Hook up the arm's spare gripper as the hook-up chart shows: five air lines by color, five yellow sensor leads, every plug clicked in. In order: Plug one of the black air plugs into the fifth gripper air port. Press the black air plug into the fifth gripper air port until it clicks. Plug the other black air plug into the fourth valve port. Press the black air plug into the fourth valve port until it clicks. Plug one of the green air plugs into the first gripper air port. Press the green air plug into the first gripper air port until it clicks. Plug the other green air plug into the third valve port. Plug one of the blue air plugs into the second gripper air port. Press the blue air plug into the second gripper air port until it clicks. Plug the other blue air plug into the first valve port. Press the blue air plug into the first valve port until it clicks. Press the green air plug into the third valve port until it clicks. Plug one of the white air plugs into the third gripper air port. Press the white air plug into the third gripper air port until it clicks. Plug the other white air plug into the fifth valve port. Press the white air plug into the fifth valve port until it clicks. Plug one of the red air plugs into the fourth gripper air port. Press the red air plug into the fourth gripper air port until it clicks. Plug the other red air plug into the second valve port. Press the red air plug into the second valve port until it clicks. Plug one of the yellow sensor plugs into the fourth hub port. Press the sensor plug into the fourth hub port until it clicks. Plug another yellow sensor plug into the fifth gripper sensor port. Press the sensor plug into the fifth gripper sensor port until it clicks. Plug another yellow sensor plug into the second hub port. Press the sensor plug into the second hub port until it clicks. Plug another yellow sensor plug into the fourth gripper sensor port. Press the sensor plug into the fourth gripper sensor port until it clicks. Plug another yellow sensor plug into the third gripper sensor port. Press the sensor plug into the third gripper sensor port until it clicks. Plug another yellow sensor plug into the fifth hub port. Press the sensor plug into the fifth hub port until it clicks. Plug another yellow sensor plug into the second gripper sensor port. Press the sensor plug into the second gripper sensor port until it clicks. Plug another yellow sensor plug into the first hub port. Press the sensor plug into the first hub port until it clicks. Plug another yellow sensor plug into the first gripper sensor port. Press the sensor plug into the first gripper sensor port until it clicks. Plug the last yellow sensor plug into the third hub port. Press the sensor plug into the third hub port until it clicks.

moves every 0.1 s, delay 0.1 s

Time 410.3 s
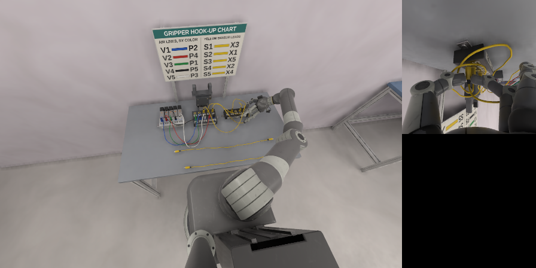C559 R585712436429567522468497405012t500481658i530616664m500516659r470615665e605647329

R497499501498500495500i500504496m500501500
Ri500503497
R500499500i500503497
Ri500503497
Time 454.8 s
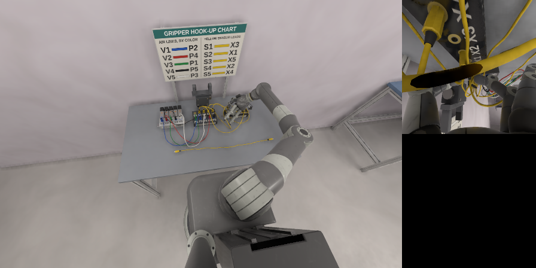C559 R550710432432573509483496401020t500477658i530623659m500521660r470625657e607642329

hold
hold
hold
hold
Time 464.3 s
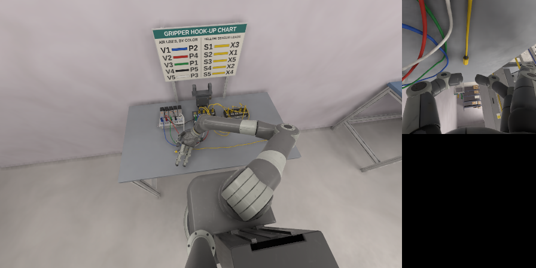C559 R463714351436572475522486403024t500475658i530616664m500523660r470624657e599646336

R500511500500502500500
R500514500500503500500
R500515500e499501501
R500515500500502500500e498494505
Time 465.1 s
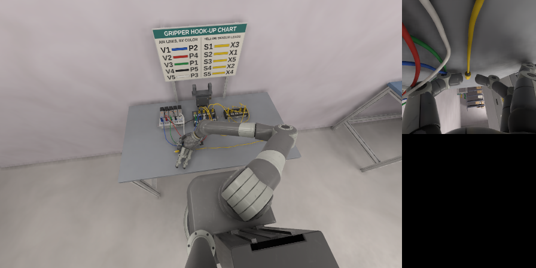C559 R462724352434572478518486403023t500476657i530616664m500523660r470624657e598647336

Rt500499501i500506495
R501504500i500507494
hold
Ri500506494
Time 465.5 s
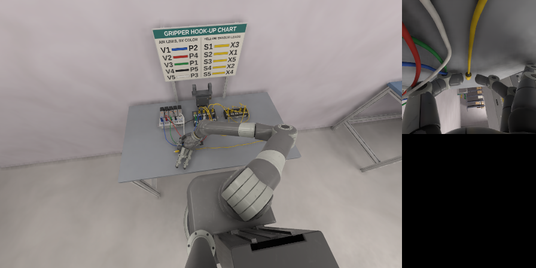C559 R462724352435572478518487402023t500476657i530622660m500523660r470624657e598647337

Rt500503501i500503497m500496500
Rt500504501i500501499
Rt500504501m500496501
Rt500504500m500495500
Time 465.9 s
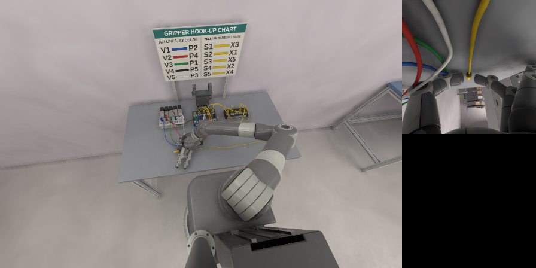C559 R462724352435573479518488402018t500478658i530623659m500520660r470624657e598647336

Rt500504500m500495500
Rt500504500m500495500
Rt500504500m500495500
Rt500504500m500495500
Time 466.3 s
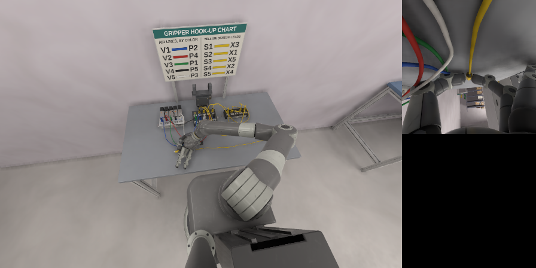C559 R462724352435573479518488402010t500481658i530622659m500514660r470624657e598647336

Rt500504500m500495500
Rt500500499m500499500
Rt500507496i500500499m500489494r500497503
Rt500513492i500497503m500479486r500493506
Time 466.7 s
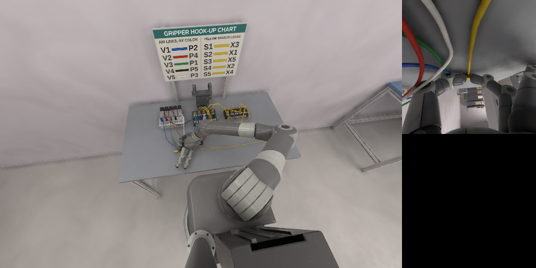C559 R462724352435572479518487402006t500482658i530622659m500512661r470624657e598647336

Rt500518489i500493505m500473480
Ri500492506m500473481r500492506
Ri500492506r500492506
Ri500492506m500473481r500492506
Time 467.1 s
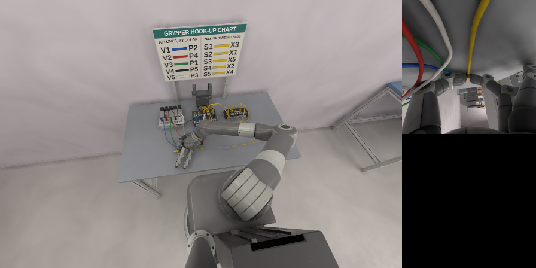C559 R462724352435572478518487403005t500483658i530618662m500511660r470616664e597647336

R500503499t500519489r500492505
R500501499i500492506r500492505
R500497499r500492505
R500491501501500499500t500519488i500492506m500472480r500492505
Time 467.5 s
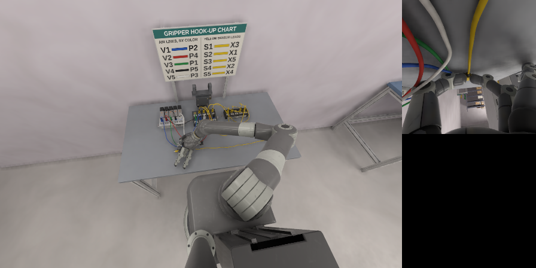C559 R463724352435573477518486403005t500483659i530615665m500511661r470607670e597647337

R500484503502499498500i500492505r500492504
R502476507503498495500t500518488i500493504m500473481r500495502e497474512
R504471512505496492500t500514491i500494504m500478485r500495502e492463518
R505467516507495489500t500511494i500493504m500483490r500494502e487452522
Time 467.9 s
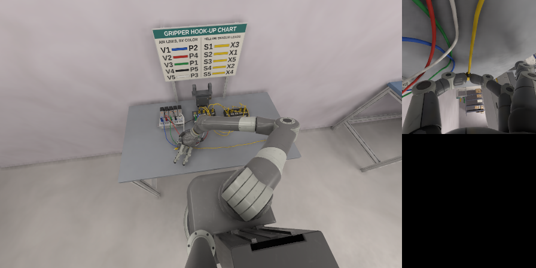C559 R463717353438576479519488403005t500484659i530606671m500512661r470598675e597639340

R505465519508494487500t500510494m500485491
R505466520509493486500t500511494i500499500m500483490r500497501
R506469522509493486500t500512492i500500499m500481488e474447517
R506474524509493485500t500514491i500499500m500478486r500501500e472453514
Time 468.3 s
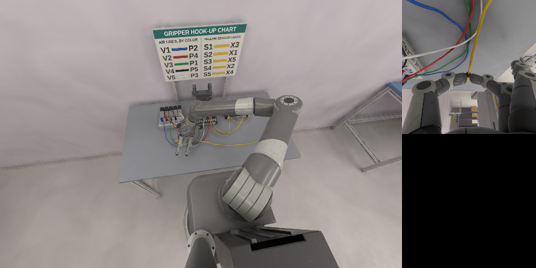C559 R466701363458590485527497404005t500483659i530600674m500512661r470593677e589616349

R507480526509493485500t500516490i500497501m500476484e470460512
R508487528509493485500t500517489i500495502m500473481e470467510
R509493530510493485500t500519487m500471479
R509496531510493486500
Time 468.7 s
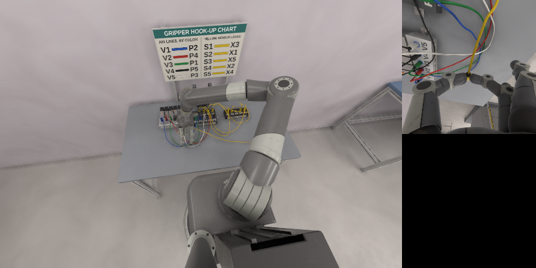C559 R470693375480598495537503407005t500484659i530597675m500512661r470594676e577597355

R509497531509493486500i500498501
R510498530509493485500e470485507
R510499531510493485500e470488506
R510499531510493485500e470489505
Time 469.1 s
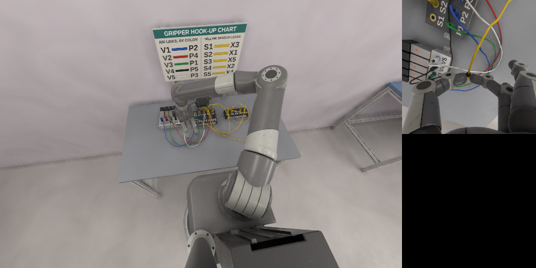C559 R475692389502600509549507413005t500484659i530595676m500512661r470594677e564589357

R510499530510494485500e471492505
R510499531510494485500e472494504
R511499531510493485500e474495503
R511499530510493485500e474498503
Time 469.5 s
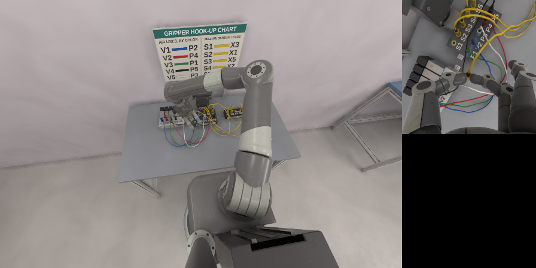C559 R480691404522594524559507420005t500484659i530594676m500512661r470594677e552585359

R510499530511493485500e476500503
R510500530511493485500e477505504
R511502529510493486500e478506504
R510506526509494487500e478509504
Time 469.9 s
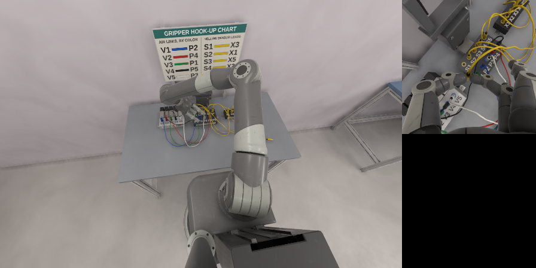C559 R485691418539583541569504427005t500484659i530594676m500512661r470594677e541585361

R508510522508494487500e480513504
R506517515507494489500e482517505
R504523509507495491500e483520505
R503526503505497493500
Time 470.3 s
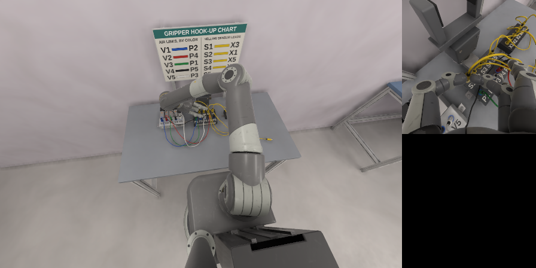C559 R488696427548570553575499434005t500484659i530594676m500512661r470594677e533591363

R501525500504498495500
R500519499503498497500t500516490i500499501m500475483r500499500
R500513499t500513492i500495502m500480487r500495502
R501506500501499499500t500510494i500496502m500484491r500496502
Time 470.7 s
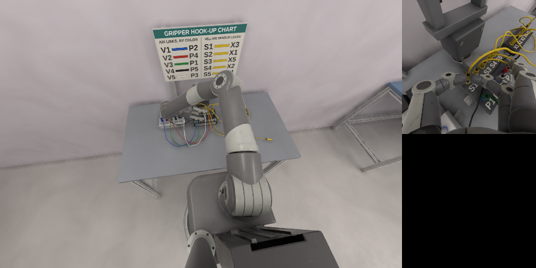C559 R488705427551563558577497436005t500484659i530594677m500512661r470594677e527598364

Ri500498500r500499501
Ri500502499r500502499
hold
R501500500r500502499
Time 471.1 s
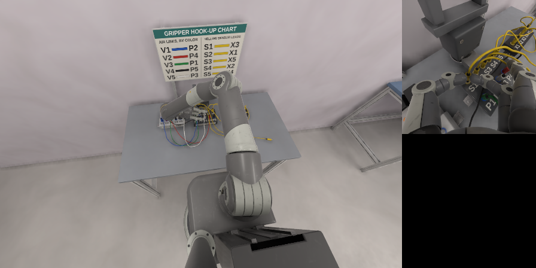C559 R488705427551562559577497437005t500483659i530592677m500512661r470592677e526599364

hold
hold
hold
hold
Ri500513494r500513493
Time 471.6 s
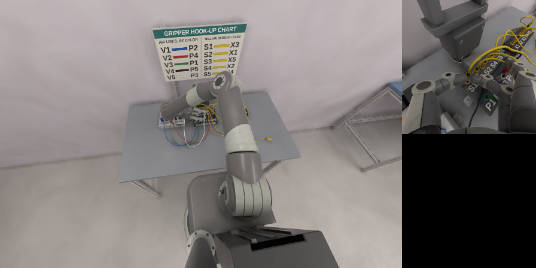C559 R488705427551563559577497437005t500483659i530593677m500512661r470594677e526599364

Ri500516491r500516491
Ri500516491r500516491
Ri500516490r500516490
Ri500515489r500515489
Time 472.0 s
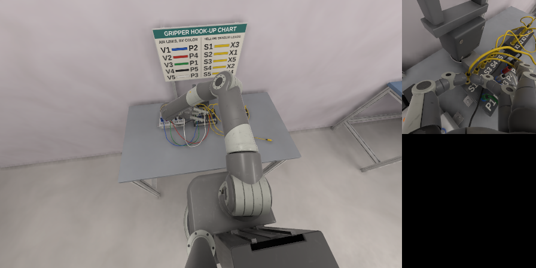C559 R488705427551563559577497437005t500483659i530607670m500512661r470608669e526599364

Ri500514488r500513489
Ri500507494r500509492
hold
hold
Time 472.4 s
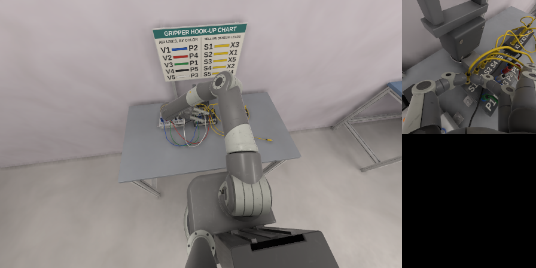C559 R488705427551562559577497437005t500483659i530620661m500512661r470623658e526599364

hold
hold
R500502500499500500500
R500504499
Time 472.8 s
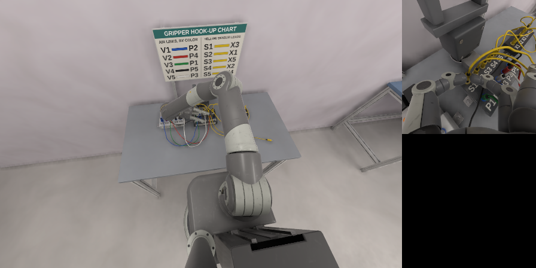C559 R488706427551563559577497437005t500483659i530625657m500512661r470626656e526599364

R500506499499500499500
R499508499
R499508500e499508501
R500507500e501507501
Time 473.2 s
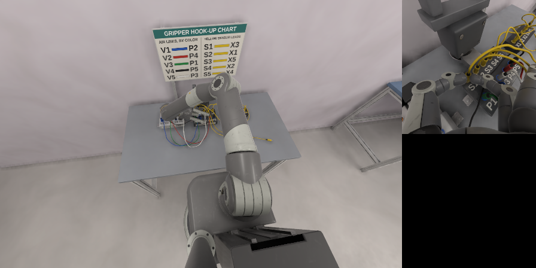C559 R488708427551563558577495437005t500484659i530625657m500512661r470626656e525601364

R501506500e500506501
R501507500
hold
hold
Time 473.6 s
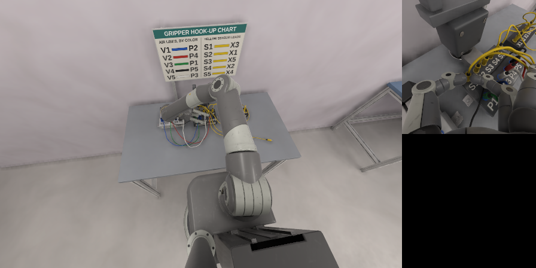C559 R488710427552563558577495437005t500484659i530625657m500512661r470626656e525603365

hold
hold
R501502500t500494499m500509498r500499501
R501500500t500492500m500511498
R502499502497501503500t500491500m500513498
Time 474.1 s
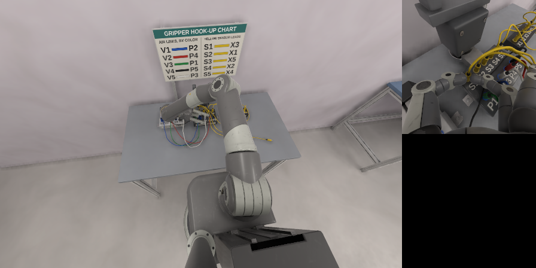C559 R488710427551563558577495437007t500483658i530625657m500513660r470625656e525603365

R503497504495501505500t500496500m500510500
R504497504494501506500
R504497504494501506500
R502498503496501504500t500501500m500501500
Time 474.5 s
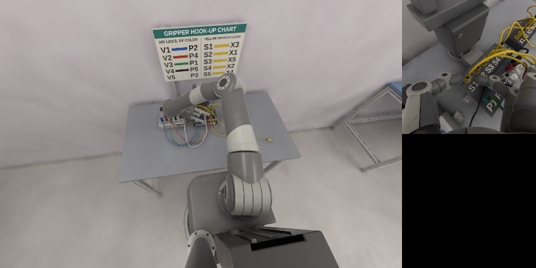C559 R489709428547571552577496436025t500477658i530625657m500525659r470625656e530601365

Rm500499500
hold
Rm500497501
Rm500497501
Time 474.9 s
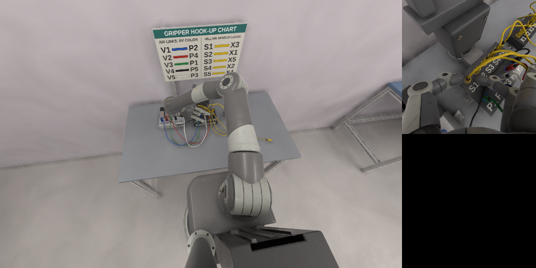C559 R490709428546573550576496435023t500477658i530625657m500524659r470625656e532601365

Rm500497501r500499501
Rm500497500
Rt500503500m500496500r500500501
R499500500t500504500m500495500
R499500499t500504500m500495500
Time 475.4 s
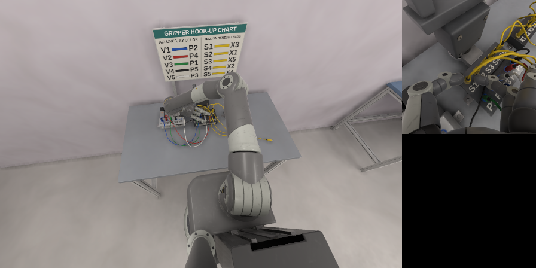C559 R490709428546573550576496435019t500478658i530625657m500520660r470625657e532601365

Rt500504500m500495500
Rt500504500m500495500
Rt500504500m500495500r500501499
Rt500499500m500499500
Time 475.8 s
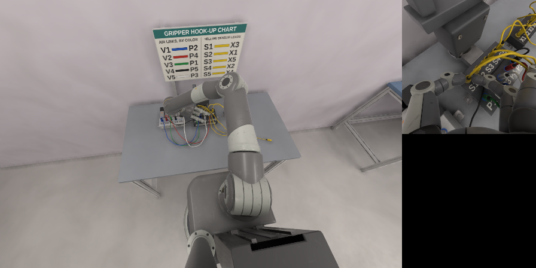C559 R489709428546573550576496435009t500482658i530625657m500515660r470623658e532601365

Rt500505497i500498502m500490495r500499500
Rt500511493i500495505m500481489r500496503
Rt500516490i500491508m500475483r500493506
Ri500491507m500476484r500493505
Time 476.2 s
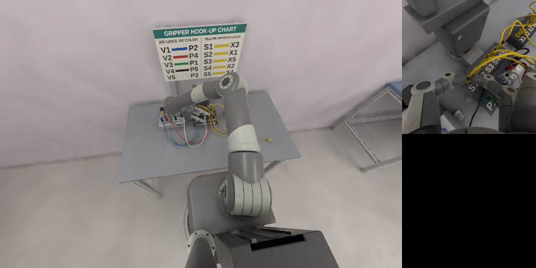C559 R489709428546573550576496435006t500483658i530623659m500512660r470619662e532601365

Rt500517489i500492506m500474482r500494504
Ri500492506m500473482r500495504
Rt500518489i500492506r500492505
Ri500492506r500492505
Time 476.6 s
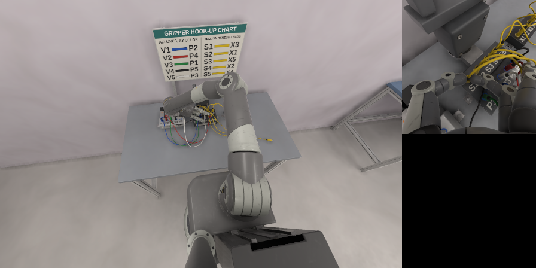C559 R489709428547573550576496435005t500483658i530616664m500512660r470611668e532601365

Ri500506495m500473481r500505496
Ri500509492r500514490
Rr500515489
Ri500508493r500513490
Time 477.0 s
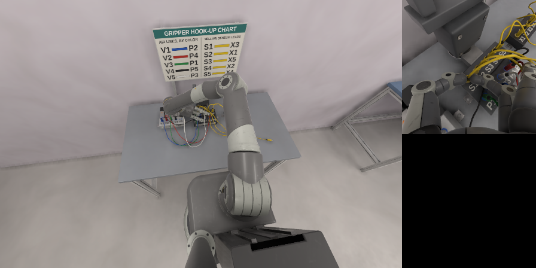C559 R489709428547573550576496435005t500484658i530619662m500512660r470612667e532601365

Rr500509492
hold
Rr500503497
hold
